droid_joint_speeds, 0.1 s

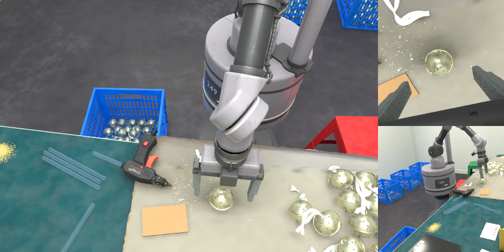R joints -39 33 101 -11 47 -22, 416 315 94, 7 8 -99, -73 68 0, 110. Torso joints 32. Camera 646 492 744, -35 -47 -81, -80 60 0

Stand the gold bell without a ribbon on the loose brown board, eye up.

[0.01, 0.06, 0.07, 0.05, -0.16, 0.03, 0.00, 0.000]
